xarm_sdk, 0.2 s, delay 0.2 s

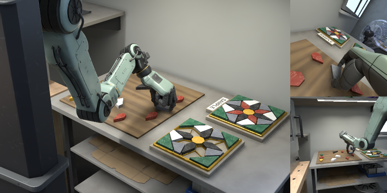R 645 -46 35, 18 0 -98, -3 -100 0, 31, tips 19 21 149, 19 89 150, 8 52 81, -13 49 73. Base. Camera -633 -633 821, 78 41 -47, 47 -88 1
arm.set_servo_cartesian([645.5, -45.9, 34.8, -180.0, -10.1, -1.5])
arm.set_gripper_position(227)
arm.move_thumb(19.2, 21.0, 148.8)
arm.move_index(19.4, 89.4, 150.3)
arm.move_middle(8.2, 52.4, 80.8)
arm.move_ring(-13.3, 48.9, 72.5)
base.move(0.0, 0.0, 0.0)

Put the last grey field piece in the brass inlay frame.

arm.set_servo_cartesian([631.8, -60.6, 77.1, -179.9, -10.1, -1.5])
arm.set_gripper_position(119)
arm.move_thumb(20.1, 31.7, 147.6)
arm.move_index(20.7, 78.6, 148.9)
arm.move_middle(8.1, 53.5, 76.4)
arm.move_ring(-13.3, 50.2, 68.6)
base.move(-0.1, 0.0, 0.0)
